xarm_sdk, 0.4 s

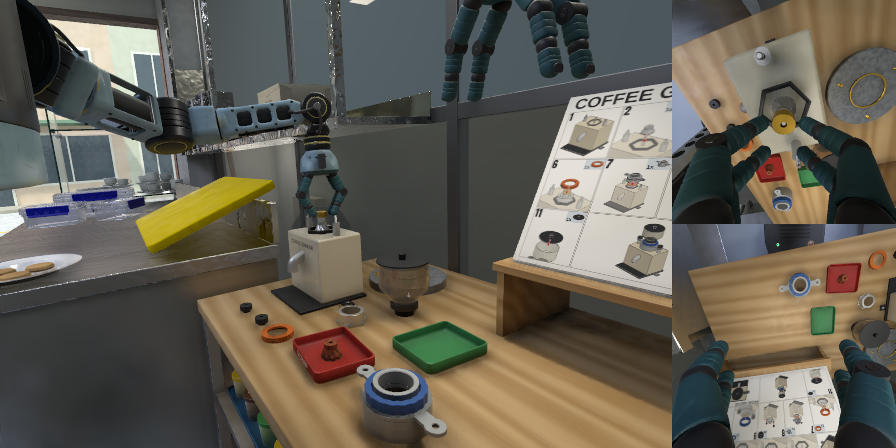R 564 -78 389, 0 0 -100, 0 100 0, 112, tips 19 -66 131, 19 66 131, -19 66 131, -19 -66 131. L 527 415 201, -2 -8 -100, 99 -15 0, 30, tips 18 23 131, 19 -23 131, -19 -23 131, -19 22 131. Base. Camera 256 -387 324, 35 92 -18, 93 -36 -6
right.set_servo_cartesian([564.4, -77.9, 389.0, -179.9, -0.1, -180.0])
right.set_gripper_position(850)
right.move_thumb(18.6, -65.8, 131.2)
right.move_index(18.6, 65.7, 131.2)
right.move_middle(-18.6, 65.7, 131.2)
right.move_ring(-18.6, -65.7, 131.2)
left.set_servo_cartesian([526.9, 415.2, 201.5, -179.8, 4.8, 81.5])
left.set_gripper_position(231)
left.move_thumb(18.3, 23.1, 130.9)
left.move_index(18.6, -23.4, 131.2)
left.move_middle(-18.6, -22.5, 130.9)
left.move_ring(-18.6, 22.5, 130.7)
base.move(0.0, 0.0, 0.0)

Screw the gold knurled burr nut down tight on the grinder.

right.set_servo_cartesian([564.2, -78.0, 389.1, -179.9, -0.1, -180.0])
left.set_servo_cartesian([543.8, 421.6, 201.5, -179.9, 4.7, 140.9])
left.move_thumb(18.3, 23.3, 130.9)
left.move_index(18.6, -23.6, 131.2)
left.move_middle(-18.6, -23.1, 130.8)
left.move_ring(-18.6, 22.2, 130.8)
base.move(-0.1, 0.0, 0.0)
